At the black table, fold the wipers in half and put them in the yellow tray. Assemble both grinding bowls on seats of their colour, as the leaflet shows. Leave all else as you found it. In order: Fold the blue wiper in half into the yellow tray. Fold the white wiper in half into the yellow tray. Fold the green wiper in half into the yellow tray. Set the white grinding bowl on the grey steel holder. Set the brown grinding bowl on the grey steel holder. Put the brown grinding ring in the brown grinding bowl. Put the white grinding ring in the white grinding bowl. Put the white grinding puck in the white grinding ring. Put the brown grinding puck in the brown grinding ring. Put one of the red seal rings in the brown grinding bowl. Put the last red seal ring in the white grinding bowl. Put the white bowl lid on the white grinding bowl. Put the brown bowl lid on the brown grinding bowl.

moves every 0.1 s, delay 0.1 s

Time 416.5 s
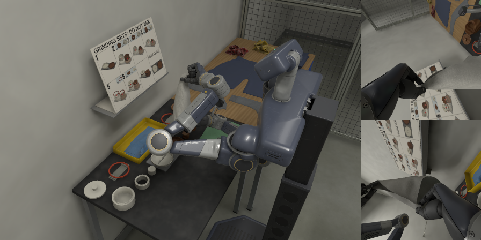C539 R514724532475443422405500530000t514539625i517551626m506544568r490540560l479539555e606765508 L505671531416537540463513408000t513460625i516448626m507455563r490457556l478458551e483684444

R502500501501500500500m500500497r500501497l500501498 L501500499500498498500e500497500
R503499502502500499500m500500497l500501498 L501501498499498497500e500496499
R504499504504501498500 L500503497499496495500
R504499505505501498500m500501498r499501499l500501499 L499504496498495493500
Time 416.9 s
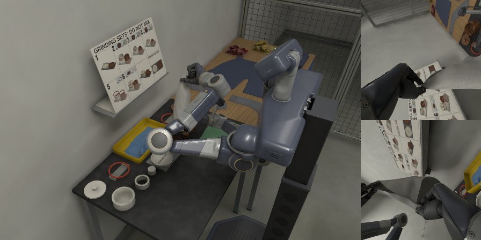C539 R515724533474445421405501530000t514539625i517551626m506544564r490541557l479540552e606765509 L504671531416540537466514407000t513460625i516448626m507455563r490457556l478458551e483683444

R505499506506500498500 L498505496498494492500
R505498507507500498500m500501499r500501499l500501499 L498506496498494492500
R505498506507501498500r500502499 L499507496498494492500
R504498506507501498500 L499506495499493491500
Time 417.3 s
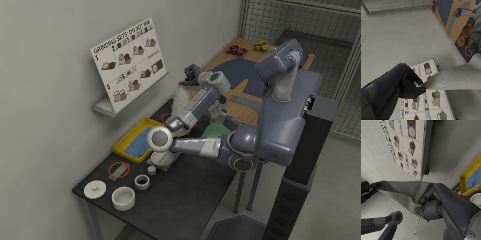C539 R516724535472454416405501531000t514539625i517551626m506545563r490542556l478542551e608767515 L503674529419551528476515404000t513460625i516448626m507455563r490457556l478458551e483682445

R504498507507501498500 L498506495500493491500
R505498507507501498500 L498507495499494492500
R505498507507501498500 L498508495499494492500
R504498506508501497500 L498507496500494492500
